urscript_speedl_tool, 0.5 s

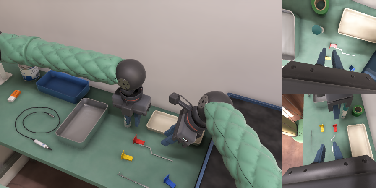R 84 697 564, -52 83 21, 31 -4 95, 26. L -23 718 652, 2 100 7, 93 0 -38, 20. Camera 1619, 0 68 74, 100 -1 0

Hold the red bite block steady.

speedl(in_tool([-0.011, -0.002, 0.021, -0.01, 0.06, 0.13]), a=5) # right
rq_move(196) # right
speedl(in_tool([-0.010, 0.013, 0.067, 0.01, 0.03, 0.01]), a=5) # left
rq_move(208) # left
